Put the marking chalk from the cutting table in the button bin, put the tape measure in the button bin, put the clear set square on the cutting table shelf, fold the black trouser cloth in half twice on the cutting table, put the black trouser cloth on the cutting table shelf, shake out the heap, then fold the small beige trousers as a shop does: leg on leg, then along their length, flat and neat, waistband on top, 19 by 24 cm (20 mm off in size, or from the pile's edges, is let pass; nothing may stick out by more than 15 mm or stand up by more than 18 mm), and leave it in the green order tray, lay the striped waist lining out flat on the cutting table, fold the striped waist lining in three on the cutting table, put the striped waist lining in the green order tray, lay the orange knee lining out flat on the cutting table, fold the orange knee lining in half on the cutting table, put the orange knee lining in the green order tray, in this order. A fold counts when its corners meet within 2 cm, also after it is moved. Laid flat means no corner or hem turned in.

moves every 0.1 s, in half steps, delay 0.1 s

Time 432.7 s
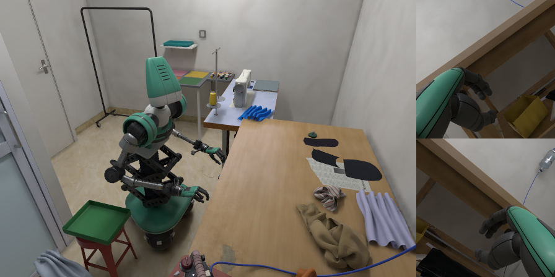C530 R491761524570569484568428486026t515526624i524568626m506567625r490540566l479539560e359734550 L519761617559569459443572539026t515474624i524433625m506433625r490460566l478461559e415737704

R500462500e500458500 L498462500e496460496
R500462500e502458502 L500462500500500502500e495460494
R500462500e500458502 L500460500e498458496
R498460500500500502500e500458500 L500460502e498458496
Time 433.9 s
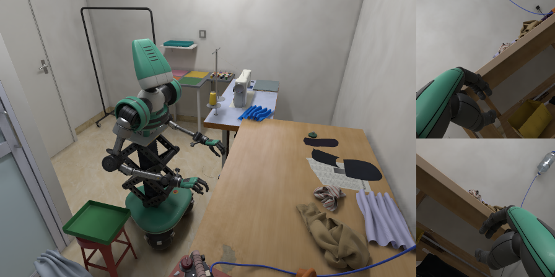C530 R490746524569570485569429486026t515526624i524568626m506567625r490540566l479539560e359714551 L519746618558571460442571540026t515474624i524433625m506433625r490460566l478461559e412718700

R500494500t500499500m500501500 L500494502t500501500i500499500m500499500
R502478502t500494500i500506500m500506500 L502478502t500507500i500494500m500493500
R504458502500500502500t500488500i500511500m500512500 L504458502500500502500t500512500i500488500m500488500
R504432504502498504500t500488500i500512500m500512500 L506432501502502504500t500511500i500489500m500489500
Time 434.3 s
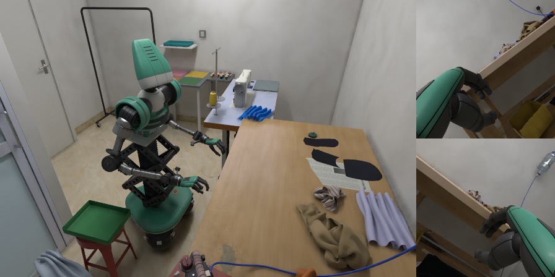C530 R491743524569571485569429486032t515523624i524571626m507570625r490540566l479539560e359714550 L519743618558571460442571540033t515477624i524429625m506429625r490460566l478461559e413718702

R506412503502498504500 L506414503m500493500
R508404503500498504500 L506404503502502504500t500503500
R510404503500498504500 L508404503502502504500
R519408504503498506500 L518408500505504506500
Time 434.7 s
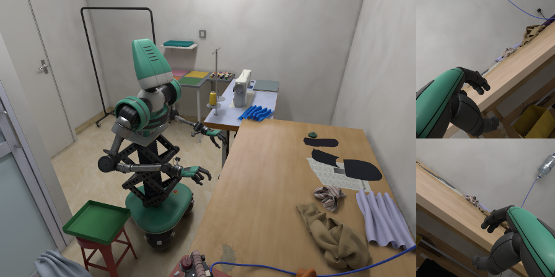C530 R492728525567573486571431486052t515513624i524580626m507580625r490540566l479539560e358709542 L520728619556573460440569542051t515486624i524420625m507420625r490460566l478461559e424714713

R529416505503496508500 L532416495505504508500
R545422507501496512500e562476435 L549424489507504509500
R557428508502496516500e584476437 L561428486509504511500
R563430507502494516500e594474440 L567430485509504513500
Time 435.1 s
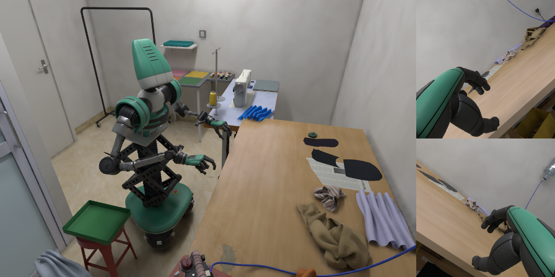C530 R499708526562578489577437486053t515513624i524580626m507581625r490540566l479539560e366704529 L528708617550578463438562547051t515486624i524420625m507420625r490460566l478461559e445709719

R563432507504494516500 L567430485509504513500
R563432505503494514500 L567430485509504513500
R563430507502494516500 L567430485509504513500
R564440517502492520500 L565440483512508515500
